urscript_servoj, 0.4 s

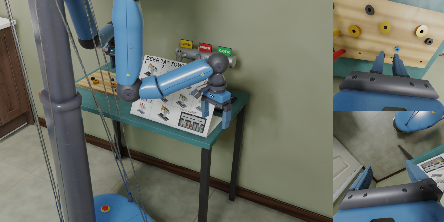R joints 42 -10 125 0 -113 -42, 290 -401 236, 1 -1 -100, 0 100 -1, 94. L joints 38 16 72 1 -86 -18, 437 492 109, 2 0 -100, -34 94 -1, 28. Torso joints 821. Base. Camera -616 -1202 969, 55 66 -50, 76 -64 -1
servoj([0.7246, -0.1811, 2.1787, 0.0015, -1.9789, -0.7247]) # right
rq_move(0) # right
servoj([0.6638, 0.2712, 1.2503, 0.0107, -1.5053, -0.3178]) # left
rq_move(180) # left
set_torso([0.821])
set_base([0.000, 0.000, 0.0000])

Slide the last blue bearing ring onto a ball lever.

servoj([0.7244, 0.3626, 1.0116, -0.0054, -1.3768, -0.3726]) # left
set_base([0.000, 0.000, -0.0003])
